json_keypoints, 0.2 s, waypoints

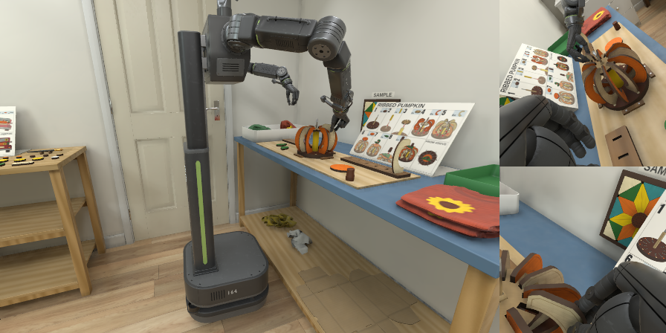R 528 -156 944, -15 40 -91, 91 42 3, 0, tips 12 32 104, 20 43 106, 5 45 105, -8 36 47, -18 35 42. L 485 212 1061, 0 0 -100, -33 94 0, 14, tips 13 -26 105, 20 -53 105, 5 -53 105, -8 -34 56, -18 -33 50. Base. Camera -162 -1119 1088, 26 92 -28, 96 -28 -1
{"right": {"points": [546.4, -203.7, 1052.3, 519.4, -160.4, 943.3, 537.6, -152.1, 943.9], "thumb": [11.8, 32.1, 104.0], "index": [20.3, 43.3, 105.9], "middle": [4.9, 45.0, 104.8], "ring": [-8.2, 35.6, 47.0], "little": [-18.4, 34.7, 42.4]}, "left": {"points": [485.5, 212.0, 1180.7, 479.7, 228.6, 1060.7, 491.2, 196.0, 1060.6], "thumb": [12.5, -25.9, 104.8], "index": [19.6, -53.2, 105.0], "middle": [5.0, -52.8, 105.1], "ring": [-8.1, -33.8, 55.7], "little": [-18.1, -33.2, 49.8]}, "base": [0.0, 0.0, 0.000]}

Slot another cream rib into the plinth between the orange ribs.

{"right": {"points": [546.5, -203.6, 1045.5, 519.4, -160.4, 936.4, 537.6, -152.0, 937.1], "thumb": [18.8, 68.1, 82.0], "index": [13.8, 22.2, 94.8], "middle": [3.8, 27.8, 93.8], "ring": [-8.3, 35.7, 46.8], "little": [-18.2, 34.7, 42.4]}, "left": {"points": [485.6, 212.1, 1180.7, 479.8, 228.6, 1060.7, 491.2, 196.0, 1060.6], "thumb": [12.5, -25.4, 104.8], "index": [20.2, -54.0, 105.3], "middle": [4.9, -52.6, 105.1], "ring": [-8.1, -33.8, 55.9], "little": [-18.0, -33.2, 49.9]}}
